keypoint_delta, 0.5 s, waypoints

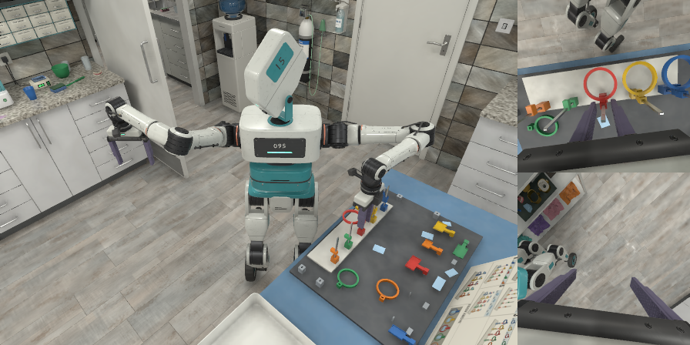R -557 845 1115, 0 100 0, -100 0 8, 128. L 356 984 864, 2 100 -1, 70 -1 71, 34. Base. Camera 1079, -3 64 77, 100 5 0

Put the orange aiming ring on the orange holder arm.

R500500500 L535485432507500488490500508 B500500500
